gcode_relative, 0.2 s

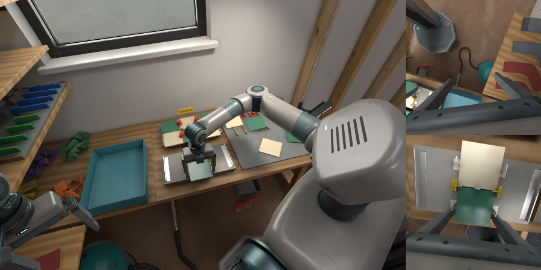R 516 -4 56, 0 1 -100, -48 -88 -1, 118. L 435 479 315, 0 0 -100, 0 100 0, 128. Base. Camera 88 289 817, 56 -43 -70, -65 -75 -6

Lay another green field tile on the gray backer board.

T1 G91 G1 X0.8 Y-2.9 Z42.1 A-0.6 B-0.1 C0.5 S118.3
